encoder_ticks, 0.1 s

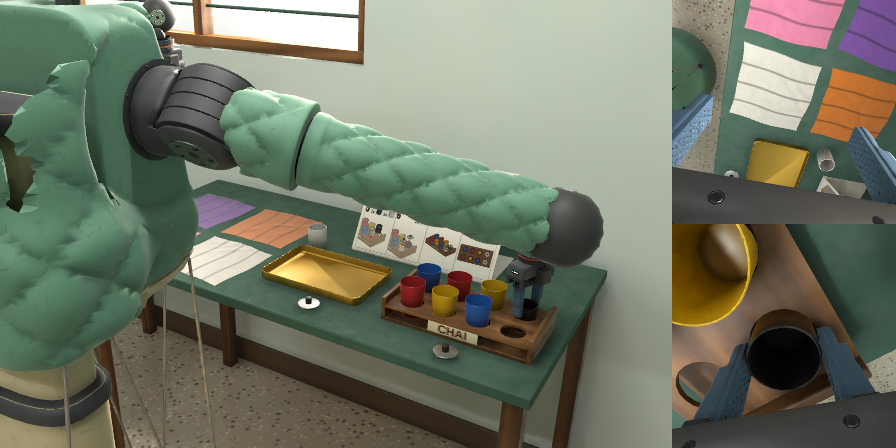R joints 45 71 -67 89 76 -69 -46, 692 -634 842, 0 0 -100, 90 -43 1, 52. L joints 89 66 -81 116 93 -97 -43, 679 359 1224, 0 0 -100, 100 -7 0, 110. Torso joints 822. Base. Camera -738 -871 1626, 82 42 -39, 46 -89 1
2563,2855,1283,3065,2909,1258,1520,52,3058,2796,1126,3372,3102,948,1557,110,822,0,0,2048

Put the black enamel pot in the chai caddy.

2563,2855,1283,3063,2911,1257,1518,72,3058,2796,1126,3372,3102,947,1557,110,822,0,0,2048
